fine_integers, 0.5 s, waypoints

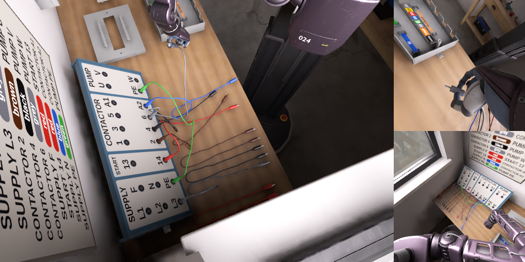R 160 -448 119, 27 -16 -95, -75 59 -31, 2, tips 15 28 90, 17 48 91, 5 38 52, -9 35 47, -18 36 43. Base. Camera 750 -201 958, -33 -7 -94, -32 95 4
15983,-44763,11865,-12956,26408,-3908,230,1539,2801,9002,1681,4787,9130,541,3795,5230,-861,3545,4720,-1839,3551,4285,0,0,0

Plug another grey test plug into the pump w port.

21250,-47515,12370,-14127,19998,-2543,0,1754,4207,8199,1861,3375,8224,541,3698,5312,-861,3645,4720,-1808,3557,4284,-9,-2,4
